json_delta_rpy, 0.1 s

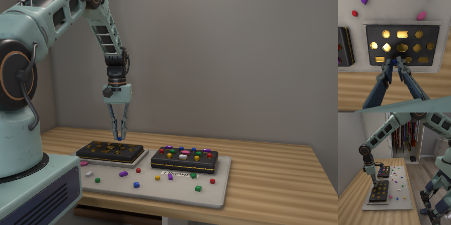R 650 60 88, 0 -1 -100, -25 97 0, 14. Base. Camera -350 -375 417, 95 23 -23, 24 -97 0

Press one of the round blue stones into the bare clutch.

{"arm": {"grip": 0.00}}
